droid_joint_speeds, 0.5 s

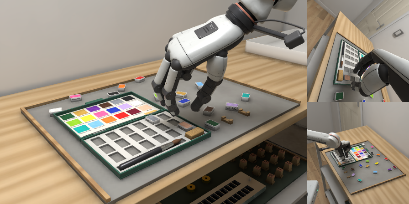R joints -24 -17 133 36 52 -118, 394 283 69, 26 8 -96, -4 100 7, 29, tips 21 41 177, 34 92 178, 9 92 178, -14 58 93, -31 55 84. Torso joints 324. Base. Camera -175 458 339, 90 -17 -41, -19 -98 -1

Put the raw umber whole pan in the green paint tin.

[0.06, -0.08, 0.00, -0.34, -0.34, 1.26, 0.78, 0.000, 0.000, 0.000, 0.000, 0.000, 0.000, 0.000, 0.000, 0.000, 0.000, -0.003, 0.002, 0.000, 0.000, 0.000, 0.000, 0.000, 0.000, 0.000]
